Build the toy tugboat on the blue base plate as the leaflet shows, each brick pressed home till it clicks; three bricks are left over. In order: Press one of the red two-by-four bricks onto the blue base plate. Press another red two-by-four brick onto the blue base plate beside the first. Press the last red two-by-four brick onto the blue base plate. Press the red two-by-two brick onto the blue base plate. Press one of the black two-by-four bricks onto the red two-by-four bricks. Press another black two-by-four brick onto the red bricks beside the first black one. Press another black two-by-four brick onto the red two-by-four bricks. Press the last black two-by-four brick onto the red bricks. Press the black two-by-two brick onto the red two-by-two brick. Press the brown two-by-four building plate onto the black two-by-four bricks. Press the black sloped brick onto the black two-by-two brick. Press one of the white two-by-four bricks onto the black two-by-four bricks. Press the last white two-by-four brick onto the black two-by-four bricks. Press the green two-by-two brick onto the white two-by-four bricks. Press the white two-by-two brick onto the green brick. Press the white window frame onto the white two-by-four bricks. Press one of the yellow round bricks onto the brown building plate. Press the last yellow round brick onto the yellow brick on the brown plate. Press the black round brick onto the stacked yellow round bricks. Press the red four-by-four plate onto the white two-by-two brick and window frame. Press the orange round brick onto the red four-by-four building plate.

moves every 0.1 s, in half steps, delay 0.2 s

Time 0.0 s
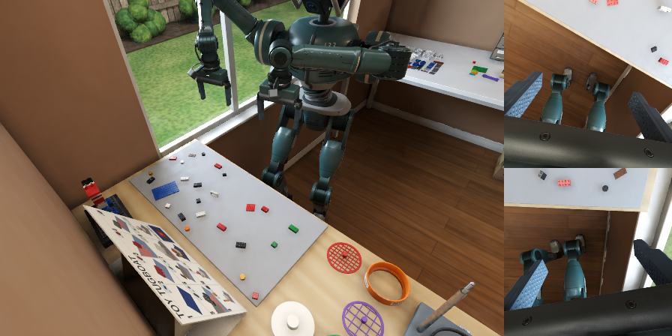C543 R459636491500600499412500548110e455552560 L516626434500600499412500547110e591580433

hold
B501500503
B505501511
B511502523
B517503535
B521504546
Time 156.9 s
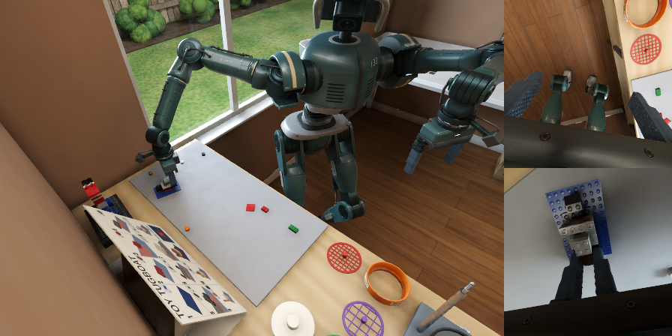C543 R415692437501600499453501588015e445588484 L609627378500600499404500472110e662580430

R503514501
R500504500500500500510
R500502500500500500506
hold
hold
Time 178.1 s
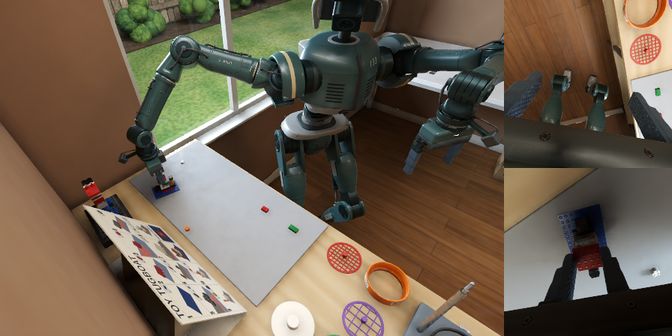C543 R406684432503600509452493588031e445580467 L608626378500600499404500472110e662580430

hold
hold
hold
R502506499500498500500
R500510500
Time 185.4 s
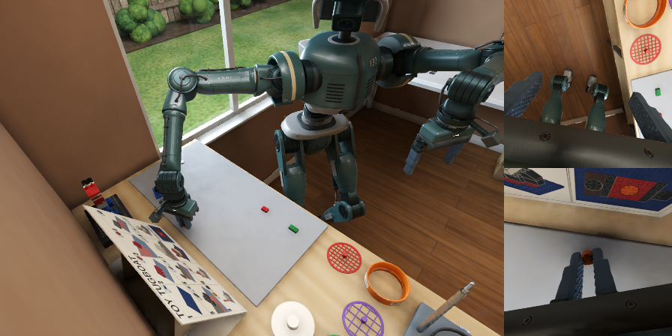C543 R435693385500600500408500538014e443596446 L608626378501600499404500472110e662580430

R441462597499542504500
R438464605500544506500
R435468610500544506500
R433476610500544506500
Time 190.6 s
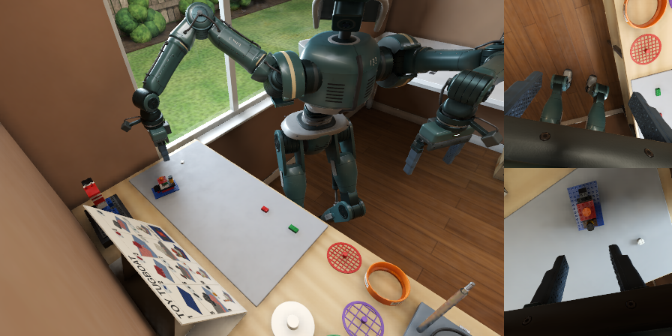C543 R417656437499600500451500587057e457563484 L608626378501600499404500472110e662580430

R512498504499500498500e474640595
R504496505499504503500e479644570
R510494505501502502500e485624539
R514496504e490608520
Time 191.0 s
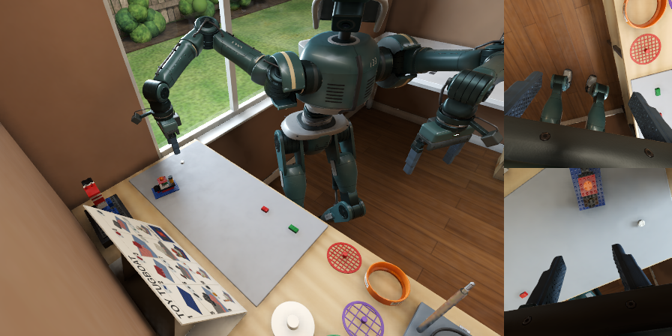C543 R424652439501600499450502587060e458577503 L608626378501600499404500472110e662580430

R512496504500500500500e496592512
Re500554506
hold
hold
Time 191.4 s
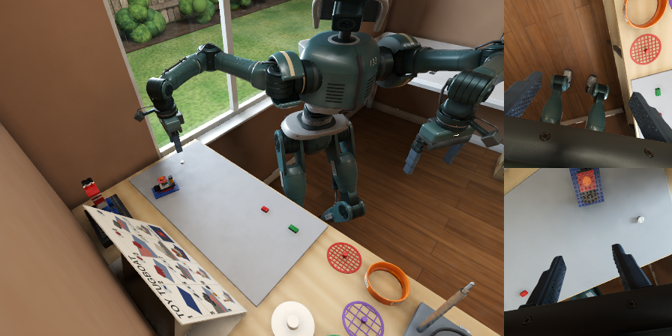C543 R427651440500600499451501587060e456600509 L608627378501600499404500472110e662580430

hold
hold
hold
hold
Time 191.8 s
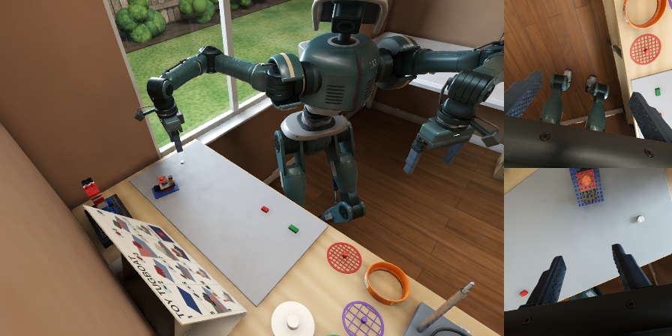C543 R427651440500600499451501587060e456603509 L608626378500600499404500472110e662580430

hold
hold
hold
hold
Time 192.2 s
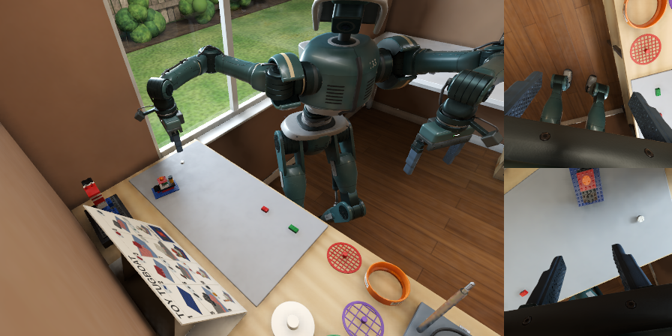C543 R427651440500600499451501587060e456602509 L608626378501600499404500472110e662581430

hold
hold
hold
hold
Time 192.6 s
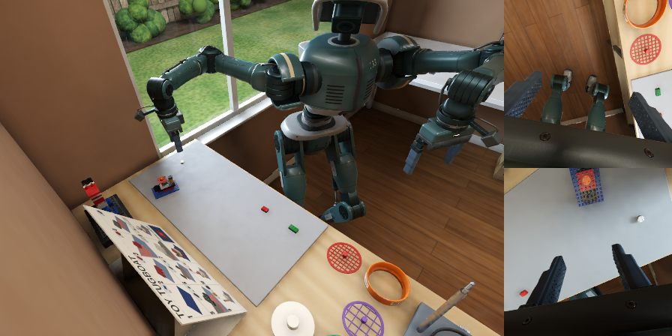C543 R427651440500600499451501587060e456602509 L608626378501600499404500472110e662581430

done
